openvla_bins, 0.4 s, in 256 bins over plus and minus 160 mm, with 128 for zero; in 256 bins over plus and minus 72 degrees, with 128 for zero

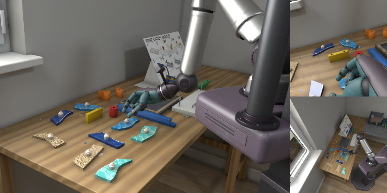R -63 55 1078, -67 73 -13, -51 -33 80, 15, tips 15 25 125, 15 68 125, 6 44 74, -10 40 66, -21 39 60. Camera 522, 6 -94 -35

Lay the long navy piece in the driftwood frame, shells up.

139 147 129 128 128 128 41 128 128 128 128 128 128 128 128 128 128 128 128 128 128 128
